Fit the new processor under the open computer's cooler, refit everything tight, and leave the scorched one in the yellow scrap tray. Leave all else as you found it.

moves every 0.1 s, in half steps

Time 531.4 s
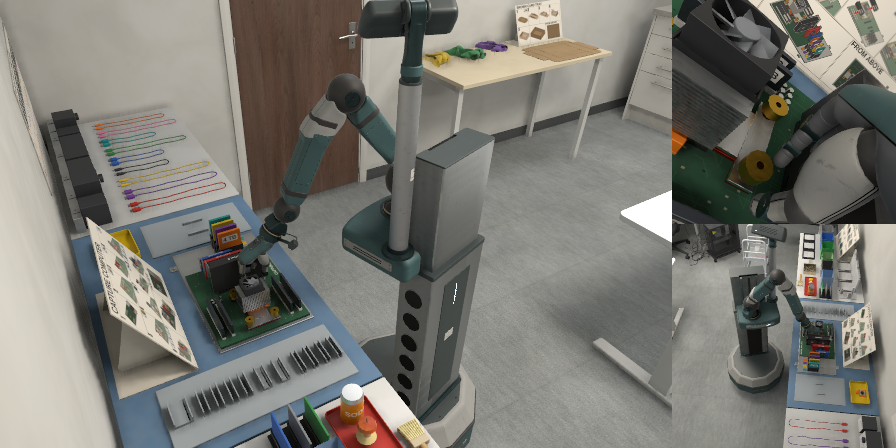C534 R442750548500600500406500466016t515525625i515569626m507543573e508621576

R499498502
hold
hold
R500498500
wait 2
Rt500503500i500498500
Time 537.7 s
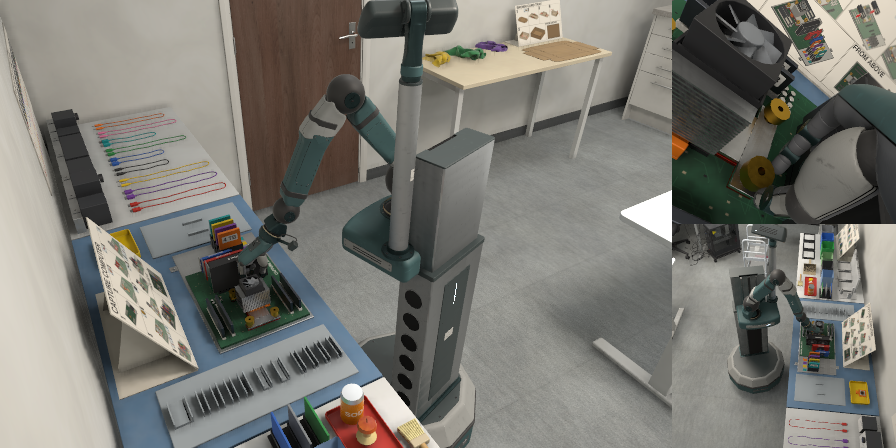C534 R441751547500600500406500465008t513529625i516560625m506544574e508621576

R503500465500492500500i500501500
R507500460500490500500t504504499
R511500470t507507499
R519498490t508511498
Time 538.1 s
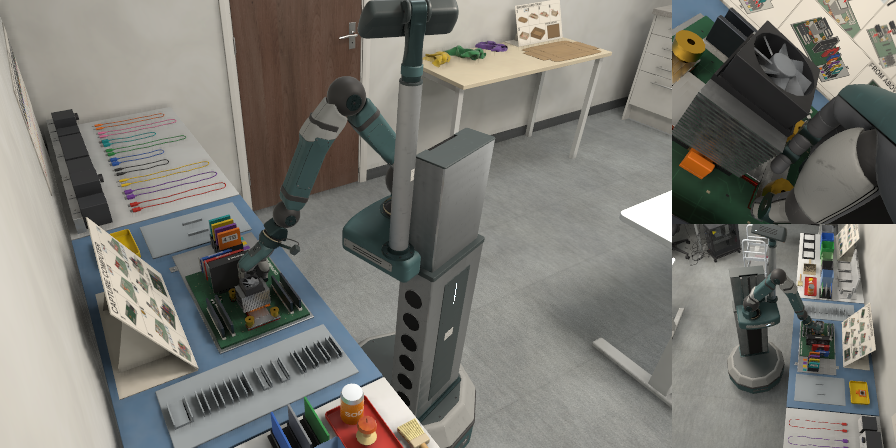C534 R443751541500600500408500460012t515526625i516561625m506544574e508622573

R518498513t505512497
R509500527500506500500t502507498
R500502534500508500500t499500500
R495502541500510500500t498498501
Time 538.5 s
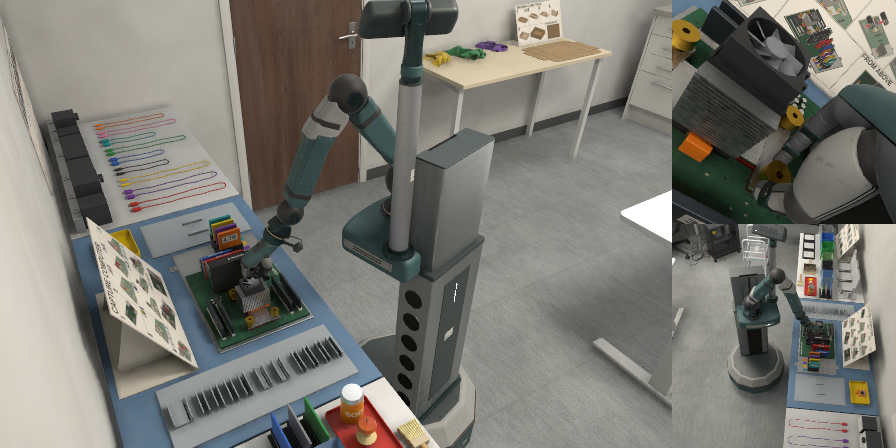C534 R445750545499600500407499463008t518533624i515568626m506544575e510621575

R497502535t496497501i500494499
R501502520i500492499
Rt499499500i500493498
Ri500495499
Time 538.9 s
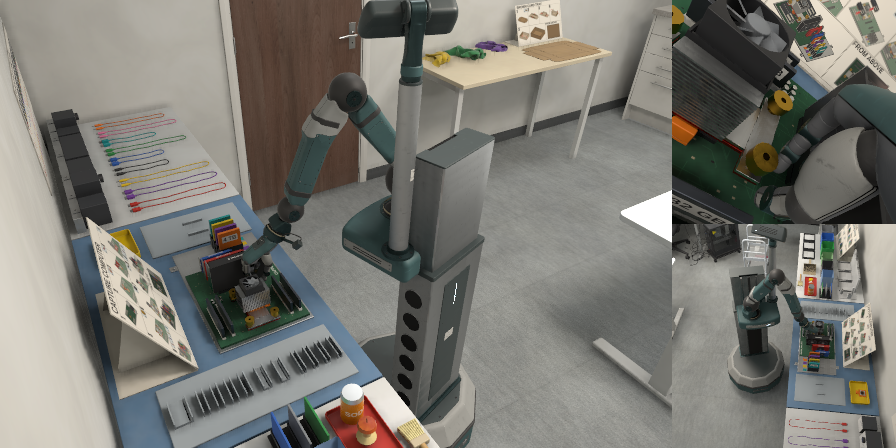C534 R444751549500600500406500466007t515531624i515562625m506544574e509620576

hold
R492498499
R479498492
R481498482i500499499
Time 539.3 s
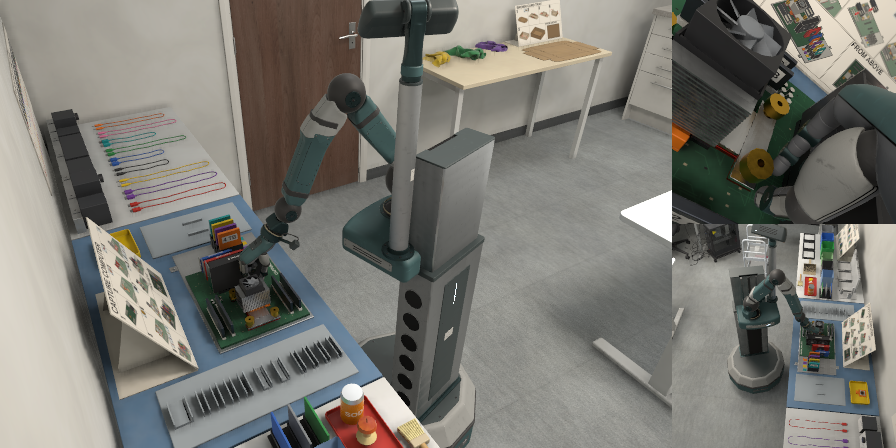C534 R443751549500600500406500466005t515531624i516559625m506544574e508621576

R492500471500496500500i499502500
R503500465500492500500i499503500
R505500459500490500500t504503500
R511500470t508506500i500502501
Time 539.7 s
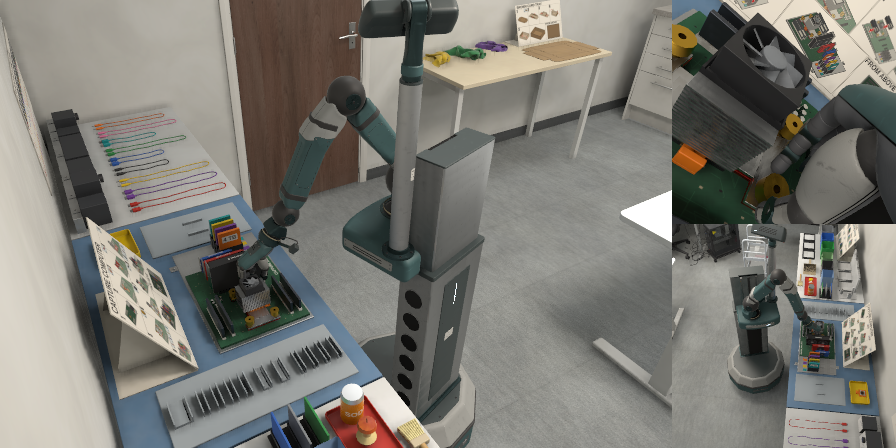C534 R443751542500600500408501461016t510522625i515561625m506544575e508622574

R519500488t509511499
R519500511t506512498
R511498528499504502500t502507499
R499500536500508500500t499500500
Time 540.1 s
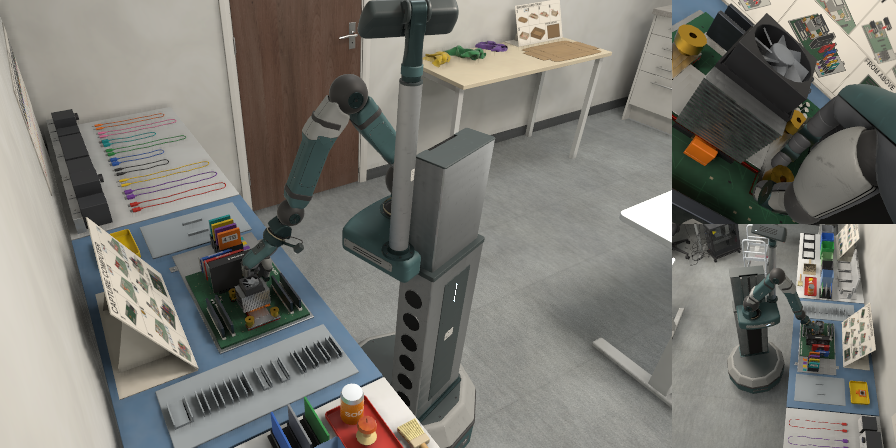C534 R445750544499600500408499462006t518534624i516567627m506544575e510621574

R495502541501510498500t497498501
R488502532501508498500t496498500i499493498
R481500510i500492498
R482500487500498500500i500494498
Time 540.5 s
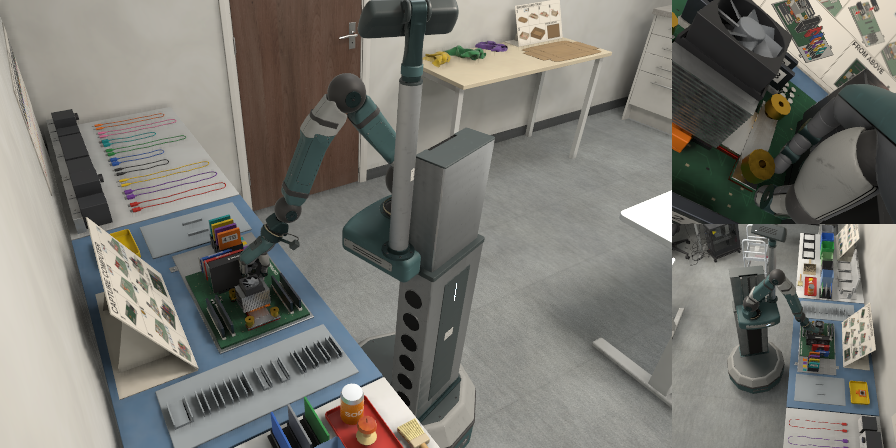C534 R442751548500600500406500466006t515532624i515561625m506544574e509621576

R489500472500494500500t500499500i500499500
R500500466500492500500t501500500i500501500
R506500462499492502500
R511500470499494502500t508507499i500501500
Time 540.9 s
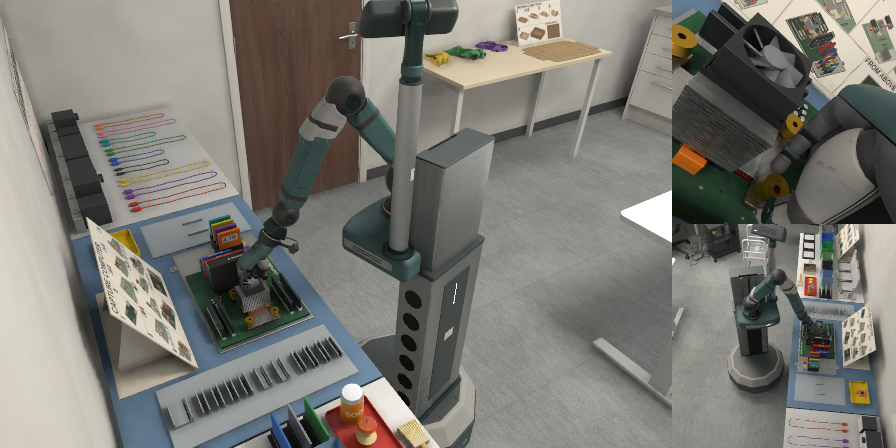C534 R443751542500600500408500461015t511522625i516561625m506544574e508622574

R521498489t509512499
R519498511t506512498
R508500529500506500500t502506499
R499502536500508500500t498500500
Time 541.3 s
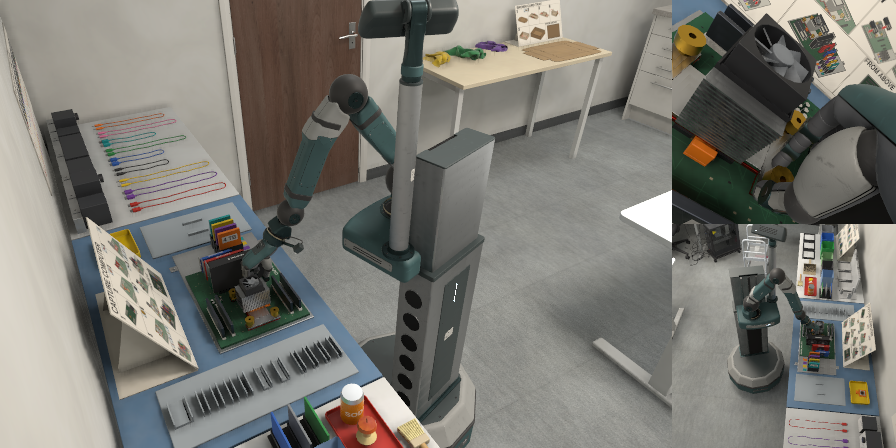C534 R445750544499600500407499462006t518534624i516566626m506544574e510621574

R495502541501510498500t497497501
R490502533t496498500i500494499
R481500512i500492499
R480500486500498500500i500494499
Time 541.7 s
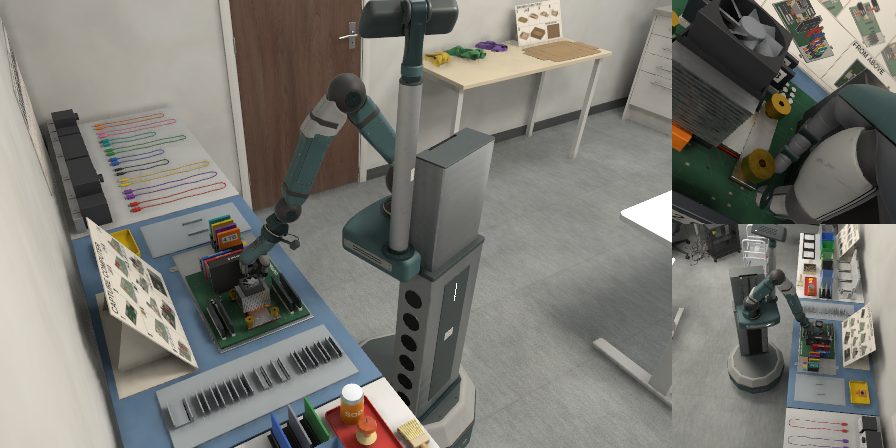C534 R442751548500600500406500466006t515532624i515562625m506544574e509621576

R489500472500496500500i500499500
R502500467500492500500t501500500i500501500
R506500462499492502500t505503500
R511500470499494502500t509506500
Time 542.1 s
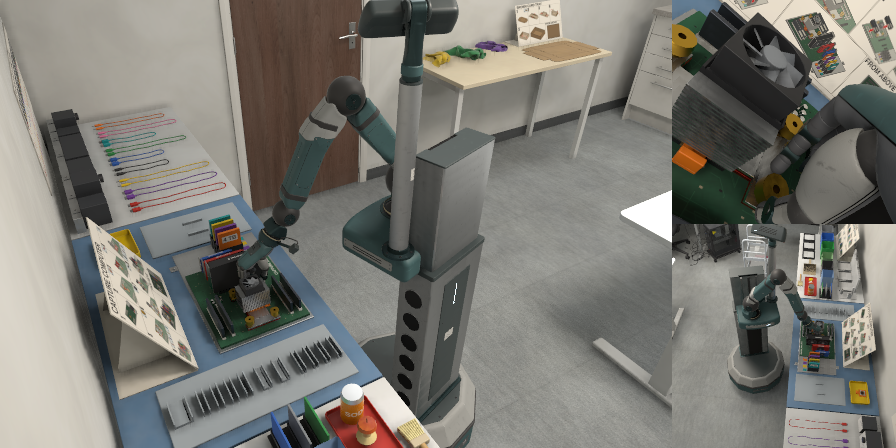C534 R443751542500600500408500461015t511522625i516561625m506544574e508622574

R519500488t509511499
R519500511t506512498
R511500528500506500500t502506499
R499500536500508500500t499500500i500501500
